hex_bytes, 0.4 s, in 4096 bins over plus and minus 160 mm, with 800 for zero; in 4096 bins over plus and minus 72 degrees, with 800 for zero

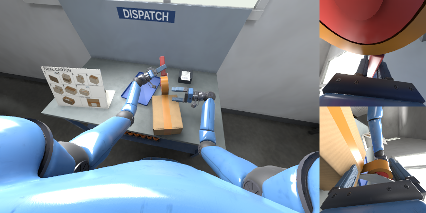R 95 565 453, -97 13 19, -13 -99 3, 92. L 33 493 646, 87 -31 38, -5 72 69, 26. Base. Camera 736, 0 84 54, 100 0 0

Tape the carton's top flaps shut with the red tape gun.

7FB80B7F380080080001579C67D83087C80590CFFF800800800
